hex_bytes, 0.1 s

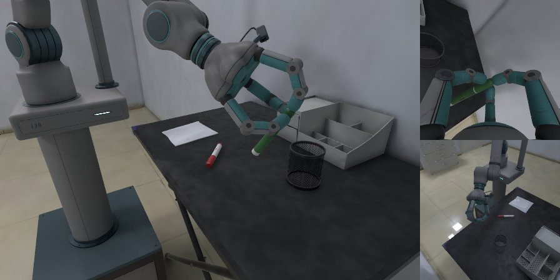R 139 157 411, 76 53 -39, -24 -32 -92, 15, tips 0 -18 160, 13 8 158, -16 10 160. Camera 1129, -2 43 90, 100 4 0

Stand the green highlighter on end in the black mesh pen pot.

8687808007DE8CC7C0FFB8008008008008008007FD7F07FC
